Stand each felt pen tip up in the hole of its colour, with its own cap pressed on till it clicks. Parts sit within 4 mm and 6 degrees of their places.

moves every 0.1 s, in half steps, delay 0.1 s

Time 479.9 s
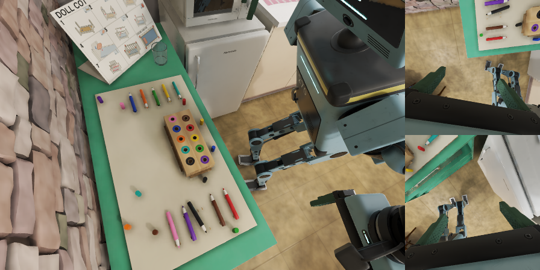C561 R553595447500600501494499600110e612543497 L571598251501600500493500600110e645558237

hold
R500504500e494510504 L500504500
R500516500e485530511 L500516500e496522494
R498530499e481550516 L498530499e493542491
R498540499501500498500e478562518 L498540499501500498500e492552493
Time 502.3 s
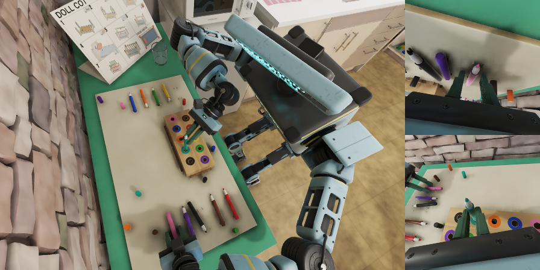C561 R500649326442564450434500575013e493610420 L494677255473577558409500459033e584641238

R500510500
R500510500
R500510500
R500510500
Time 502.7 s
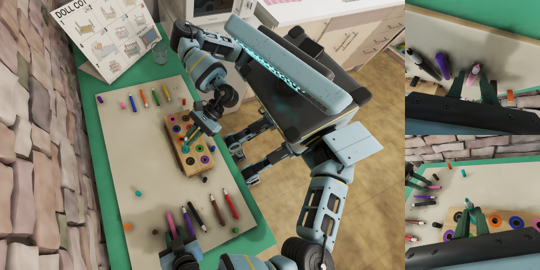C561 R500651326442564450434500575013e493612419 L494677255473577558409500459033e584641238

R500512500
R500512500
R500510500
R500510500
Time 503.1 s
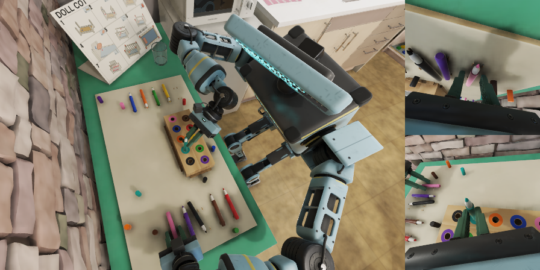C561 R500654326442564450434500575013e492614419 L494677255473577558409500459033e584641238

R500510500
R500510500
R500510500e500498500
R500510500
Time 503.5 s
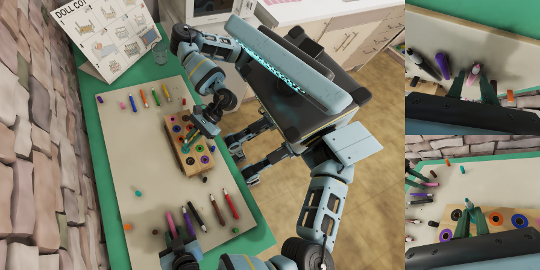C561 R500656326442564450434500575013e492615419 L494677255473577559409500459033e584641238

R500510500
R500512500
R500510500
hold
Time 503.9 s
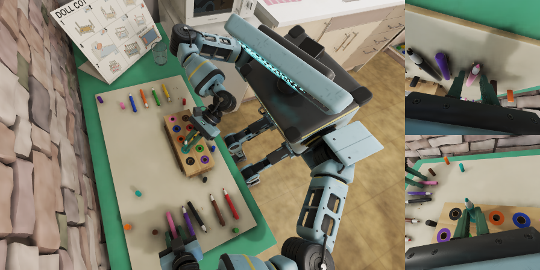C561 R500659326442564450434500575013e492615418 L494677255473577559409500459033e584641238

hold
R500502500500500500520 L500498500500500500467
hold
R500500500
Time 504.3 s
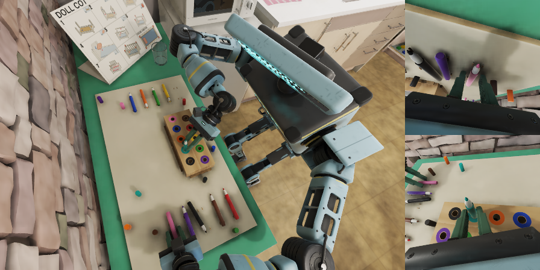C561 R500659326442564450434500575025e492616418 L494677255473577559409500459021e584641238

R502498501 L501498498
R505492504503500500500 L501490498499502502500
R506484508506498500500 L500478500496506502500
R514474517511492496500 L499464507489510507500
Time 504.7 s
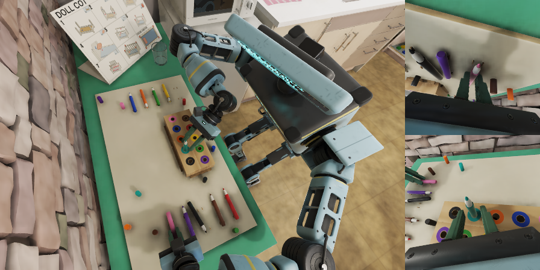C561 R501658326442565450434499575033e492615418 L494675255473577558408499460013e584641238

R520470530518488494500 L499452520484516510500
R520472548526482494500 L499444544474524515500
R514484567538478493500e509464552 L497442568465532520500
R496500583546474489500e507476566 L495448590459538523500
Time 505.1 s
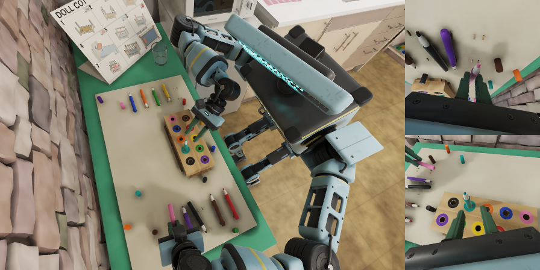C561 R505652334450575456426490567033e493610424 L493665262474583549404485475013e583636238

R474514590552470489500e506494568 L494452603458540525500
R449520591553468487500e505506562 L492452609457542526500
R434522588556466487500e504510548 L492454609456544528500
R425522586557466485500e503508534 L491454610456544528500
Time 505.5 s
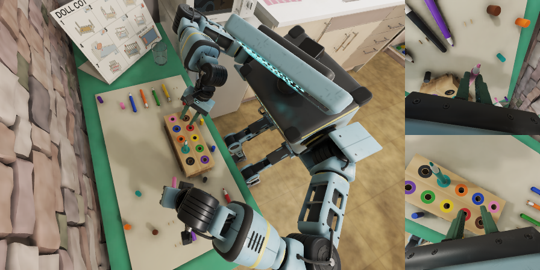C561 R497655354465591479412476541033e494607438 L492654284470591529408464514013e579628241

R421520588558466487500e502506520 L491454610456542528500
R419520586557464488500e501504508 L491464610457542526500e453452552
R418516585554466488500 L489472609458542525500e451452558
R417514579554466488500 L488482613457540526500e447460565
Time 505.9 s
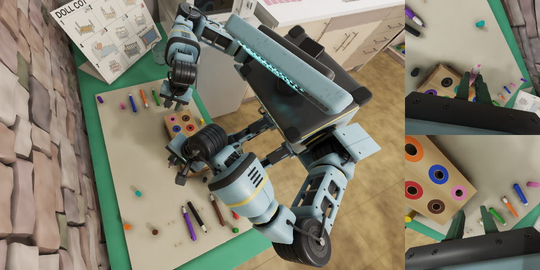C561 R480659373476596511403475506033e495609443 L490645308457590510427459555013e569617250

R415514572556466490500 L490492617456542528500e448462574
R413514557556466490500e495494456 L490496620456542528500e451464579
R410510542552468491500e497484442 L487496620457542526500e453468586
R420508524542474494500e497490442 L489496619457542526500e458468593
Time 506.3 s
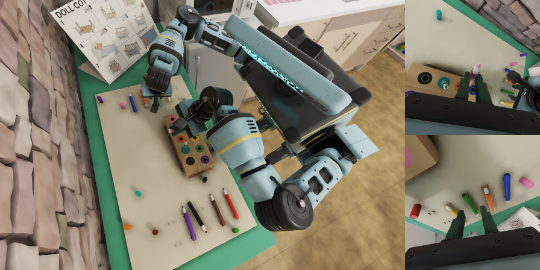C561 R464662386479589540403487477033e494609439 L487643331443582498454470583013e557609266

R437512512534480494500 L490500614460540526500e465472594
R462514505523486498500 L492504596466534521500
R482512500512492502500 L495512571473526516500
R493506496 L495514543483518511500
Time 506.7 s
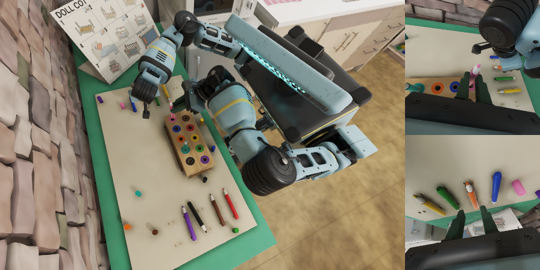C561 R450665390475577559408500461033e493609428 L485643357427568494487495599013e550603285

R497502497502498501500 L499512520492510506500
L500508506
hold
hold
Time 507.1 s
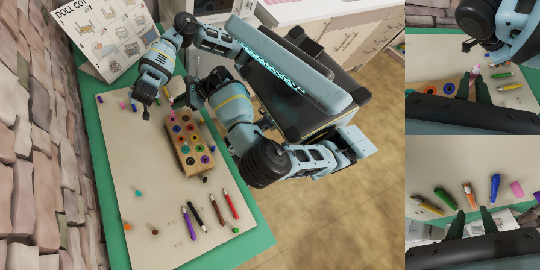C561 R449665390474576559408500460033e493610427 L485645361423564495494500600013e548603290

hold
R500502500 L498502499
R499508502 L500506497
R497510503 L500510497
R497510503 L500510497
R499510502 L501510498
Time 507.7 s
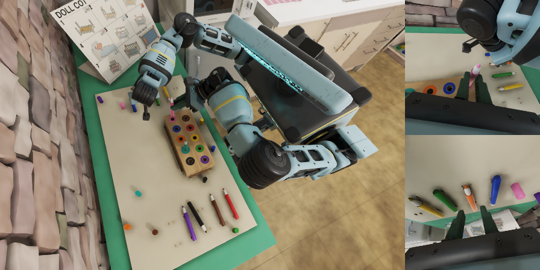C561 R449667390474576559408500460033e493610427 L485647361423564495494500600013e548604289

R499512502 L501510498
R497512503498498499500 L500510497
R499510504 L500510497
R500510503 L500510500
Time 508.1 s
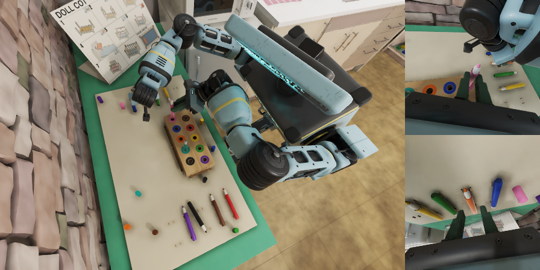C561 R448669391474577559409500459033e492611428 L485649360423564495494500600013e548605289

R499510502 L500510500
R499510502 L500510500e499500504
R497510503 L500510500e500500500
R497510503 L500510500e500500500
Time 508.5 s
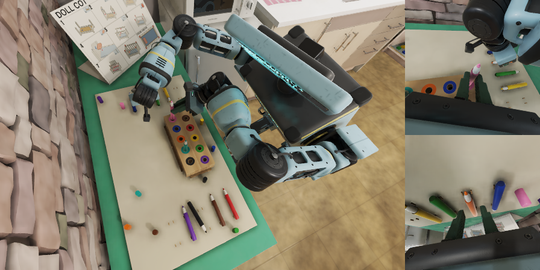C561 R448671391474577558409500459033e492613428 L485651360423564495494500600013e547606289

R499510502 L500512500
R500510503 L500510500
R500510503 L500510500
R499508502 L500510500
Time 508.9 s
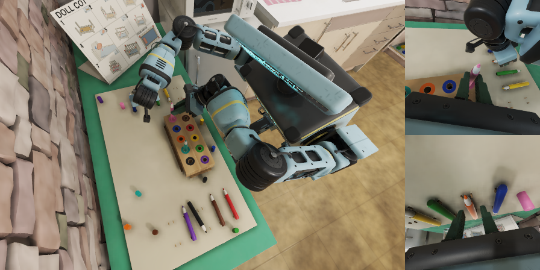C561 R448674392474577558409500459033e492614428 L485653360423564495494500600013e547607289

L500510500
L500510500
L500510500
L500510500
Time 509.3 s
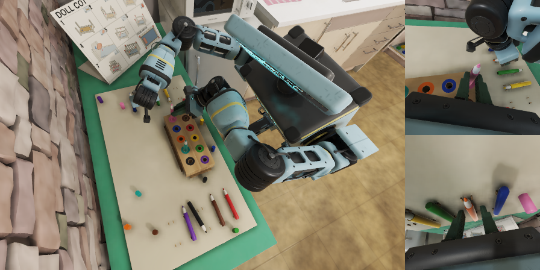C561 R448675392474577558409500459033e492614429 L485656360423564495494500600013e547608289

R500500500 L500512500
L500512500
L500510500
L500510500
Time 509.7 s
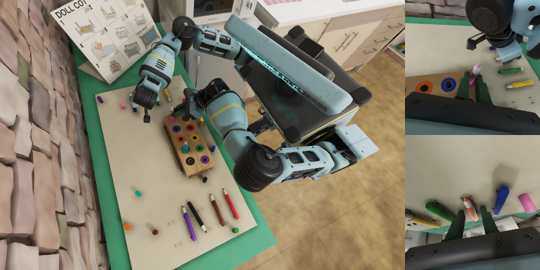C561 R448675392474577558409500459033e492614429 L485658360423564495494500600013e546610289

L500510500
L500508500
hold
hold
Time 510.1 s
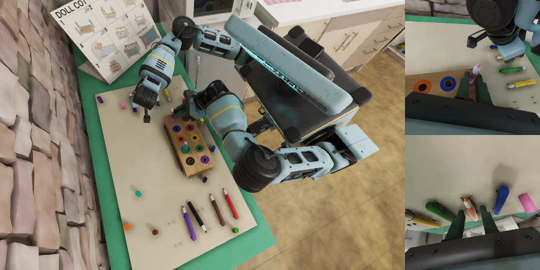C561 R448675392474577558409500459033e492614429 L484660360423564495494500600013e546611289

R500500500500500500467 L501500498500500500514
hold
hold
hold
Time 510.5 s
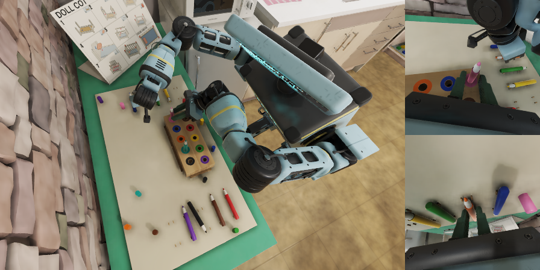C561 R448675392474577558409500459014e492614429 L485660360423564495494500600027e546611289

hold
hold
hold
R500492500499502502500 L504494501501498498500
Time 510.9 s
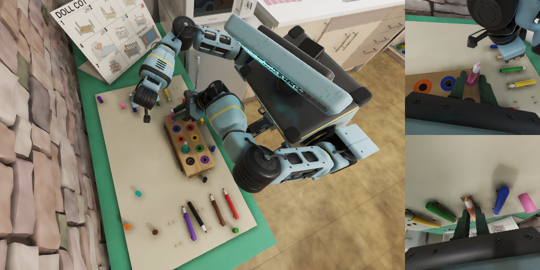C561 R448675392474577558409500459013e492614429 L485660360423564495494500600027e546611289

R501480498495504503500 L510484501504496498500
R507462495489508504500 L524472502508492496500
R516448490481512504500e509470521 L537466503514486493500e507478498
R534436479471520507500e514460530 L552468497520480488500
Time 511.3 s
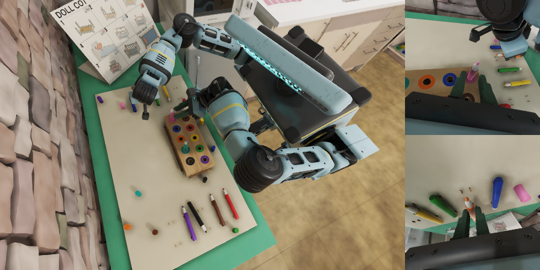C561 R449669391475580555407496463013e492612430 L488656360425566495489495599027e546610289

R552428466461526512500 L566476487529474485500
R568424453454532514500 L564492465537466481500
R581424445449536514500 L557508441539460478500
R582426443446536514500 L547516417541458477500e532534406
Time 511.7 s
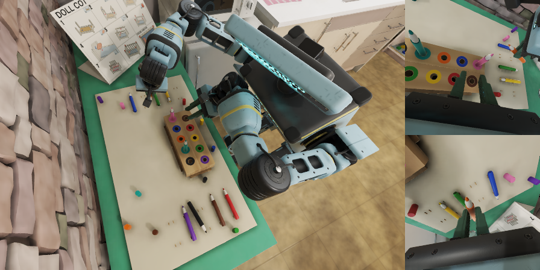C561 R461653383475591533403479487013e495604438 L502652355435576496466475591027e549608283

R580426442446536514500 L536518399543458476500e549540389
R583432436447536513500 L529518391543458476500e561548387
R583442429446536514500e508488509 L528518390543458476500e573552392
R582460425446536514500e497504495 L525516393543460476500e583550402
